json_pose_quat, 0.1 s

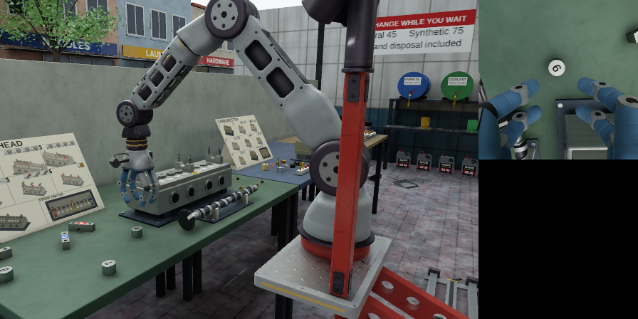R 845 100 112, -1 -1 -100, 100 -1 -1, 44, tips 18 -30 146, 18 31 147, -18 30 146, -18 -29 146. Base. Camera 63 796 441, 52 -83 -20, -85 -53 2
{"arm": {"position": [0.845, 0.100, 0.112], "rotation": [0.001, -0.711, -0.703, 0.005], "gripper": 0.044, "thumb": [0.018, -0.030, 0.146], "index": [0.018, 0.031, 0.147], "middle": [-0.018, 0.030, 0.146], "ring": [-0.018, -0.029, 0.146]}, "base": [0.000, 0.000, 0.000]}

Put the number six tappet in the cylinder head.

{"arm": {"position": [0.845, 0.100, 0.067], "rotation": [0.002, -0.711, -0.704, 0.003], "index": [0.018, 0.030, 0.147]}}
